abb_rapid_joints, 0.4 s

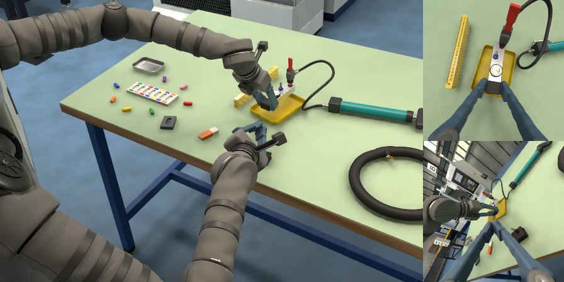R joints 39 37 -56 104 -141 26 -133, 627 -12 144, 62 74 -26, 40 -59 -71, 0. L joints 83 19 -101 60 -140 76 -126, 765 190 59, 45 19 -87, 40 -92 0, 31. Camera 164 -892 915, 28 73 -63, 91 -41 -8
T_ROB_R: MoveAbsJ [39.3,37.3,-55.8,104.0,-140.8,25.7,-132.6], vmax, fine, tool0;
T_ROB_R: g_MoveTo 0.0;
T_ROB_L: MoveAbsJ [82.7,18.9,-101.3,59.9,-139.8,76.2,-126.1], vmax, fine, tool0;
T_ROB_L: g_MoveTo 30.8;

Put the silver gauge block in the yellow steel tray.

T_ROB_L: MoveAbsJ [80.3,17.9,-101.6,57.9,-140.9,73.6,-124.4], vmax, fine, tool0;
T_ROB_L: g_MoveTo 0.5;
